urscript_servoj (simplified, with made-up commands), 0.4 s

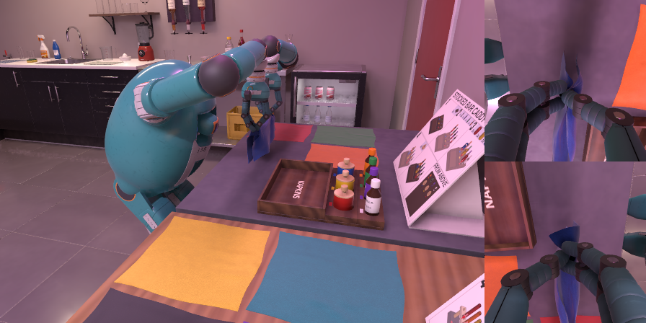R joints 127 60 -68 125 114 -93 -84, 357 -79 158, -1 0 -100, -100 0 1, 0, tips 0 -4 145, 12 4 147, -12 1 145. L joints 116 62 -55 128 -68 101 97, 354 105 158, -1 0 -100, 100 1 -1, 0, tips 0 4 142, 12 -6 145, -12 -7 146. Torso joints 378. Base. Camera 665 -1117 485, -30 87 -38, 95 32 -2
right: servoj([2.2198, 1.0495, -1.1914, 2.1854, 1.9863, -1.6256, -1.4727])
right: rq_move(255)
right: set_thumb([0.000, -0.004, 0.145])
right: set_index([0.012, 0.004, 0.147])
right: set_middle([-0.012, 0.001, 0.145])
left: servoj([2.0319, 1.0764, -0.9670, 2.2373, -1.1849, 1.7637, 1.6935])
left: rq_move(255)
left: set_thumb([0.000, 0.004, 0.142])
left: set_index([0.012, -0.006, 0.145])
left: set_middle([-0.012, -0.007, 0.146])
set_torso([0.378])
set_base([0.000, 0.000, 0.0000])

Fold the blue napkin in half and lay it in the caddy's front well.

right: servoj([2.1608, 1.2603, -1.1600, 2.2586, 2.0056, -1.6515, -1.6127])
right: set_thumb([0.000, 0.025, 0.125])
right: set_index([0.012, -0.020, 0.133])
right: set_middle([-0.012, -0.019, 0.133])
left: servoj([2.0997, 0.8801, -1.0258, 2.1184, -1.2329, 1.7559, 1.7722])
left: set_thumb([0.000, -0.010, 0.134])
left: set_index([0.012, 0.005, 0.140])
left: set_middle([-0.012, 0.007, 0.139])
set_base([0.000, 0.000, -0.0003])
